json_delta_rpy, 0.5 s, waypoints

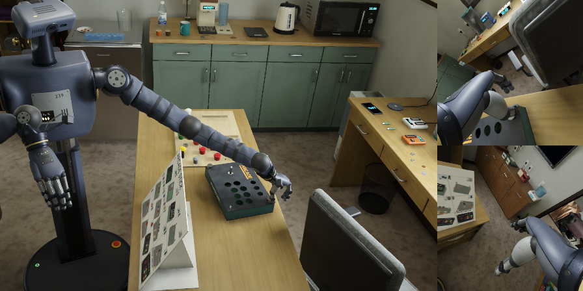R 500 -33 352, 0 0 -100, 97 26 0, 96, tips 15 -12 123, 21 106 124, 4 106 125, -13 107 122, -28 104 102. L 471 759 69, 1 0 -100, 5 -100 0, 36, tips 18 -23 124, 23 -74 126, 6 -74 125, -10 -40 66, -21 -39 59. Base. Camera 1470 -32 1130, -74 38 -55, 41 91 7

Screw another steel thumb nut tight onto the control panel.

{"right": {"position": {"x": -0.4, "y": -0.4, "z": 0.1}, "thumb": {"thumb_x": 0.0, "thumb_y": 0.1, "thumb_z": 0.0}}, "left": {"position": {"x": -16.2, "y": -29.5, "z": 1.6}, "rotation": {"roll": 0.0, "pitch": 0.0, "yaw": 7.9}, "grip": 0.42, "thumb": {"thumb_x": -2.8, "thumb_y": 5.0, "thumb_z": 0.5}, "index": {"index_x": 0.9, "index_y": 0.6, "index_z": 0.0}, "middle": {"middle_x": 0.0, "middle_y": -0.1, "middle_z": 0.0}, "ring": {"ring_x": 0.0, "ring_y": 0.0, "ring_z": -0.2}, "little": {"little_x": 0.6, "little_y": -0.1, "little_z": -0.8}}, "base": {"forward": 0.1, "left": 0.0, "turn_left": 0.0}}
